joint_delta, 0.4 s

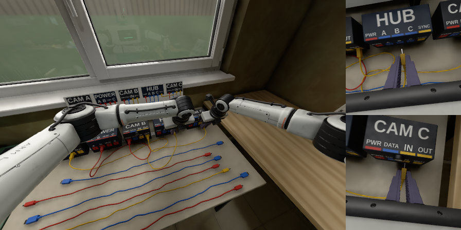R joints 82 24 -101 64 81 -53 21, 665 -139 50, 36 15 -92, 39 -92 0, 12. L joints 78 9 -88 79 55 -89 94, 568 36 90, 37 15 -92, 39 -92 0, 12. Torso joints 289. Base. Camera 155 7 562, 76 7 -65, 9 -100 0

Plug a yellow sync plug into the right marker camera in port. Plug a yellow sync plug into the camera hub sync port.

R498489504480505499489488 L500499500499500500500488 B500500500
